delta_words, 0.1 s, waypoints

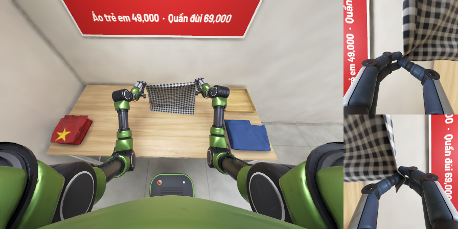R 182 564 638, -38 12 92, -4 -99 11, 0, tips 0 -3 141, 12 4 144, -12 4 143. L -201 583 629, 37 12 92, -4 99 -12, 0, tips 0 3 141, 12 -6 144, -12 -5 144. Base. Head 0 57. Camera 1719, 0 84 54, 100 0 0

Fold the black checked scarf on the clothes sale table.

R near 33 tipaway 0 open 1t500519488i500483490m500484492 L near 33 tipaway 0t500479487i500518491m500517492 B528500500 E499500
